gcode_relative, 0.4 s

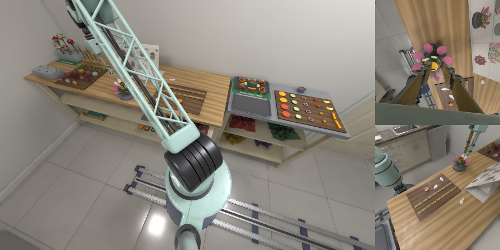R 793 -543 190, -23 1 -97, -35 -93 7, 40. Base. Camera 2 140 745, 18 -55 -81, -95 -31 0

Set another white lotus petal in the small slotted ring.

G91 G1 X-71.7 Y10.9 Z0.4 A-11.6 B18.4 C14.5 S40.3
